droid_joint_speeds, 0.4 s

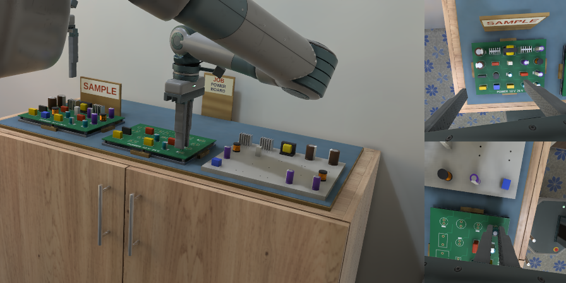R joints 56 40 -74 115 64 -94 -14, 511 -187 58, 0 0 -100, -100 10 0, 13. L joints 66 44 -63 100 74 -102 50, 617 284 169, 0 0 -100, 0 -100 0, 128. Torso joints 776. Base. Camera -573 -622 446, 90 30 -31, 33 -94 8

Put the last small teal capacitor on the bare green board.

[-0.03, 0.00, -0.02, -0.02, -0.04, 0.03, -0.01, 0.92, 0.00, 0.00, 0.00, 0.00, 0.00, 0.00, 0.00, 0.00, 0.000, 0.000, 0.000, 0.000]
